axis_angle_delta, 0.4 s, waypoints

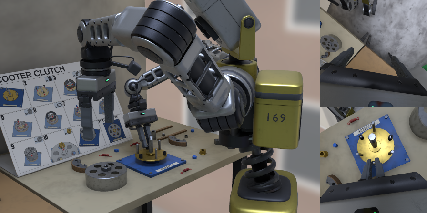R 370 -272 52, -34 32 -88, 68 73 0, 11. L 318 248 297, 0 0 -100, 0 100 0, 110. Base. Camera -76 1138 618, 26 -92 -28, -96 -27 -1

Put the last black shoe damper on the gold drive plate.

right position: 0.0 0.0 -0.1; gripper: 2.6
left position: 0.0 -0.1 0.0
base: 0.0 0.0 0.0
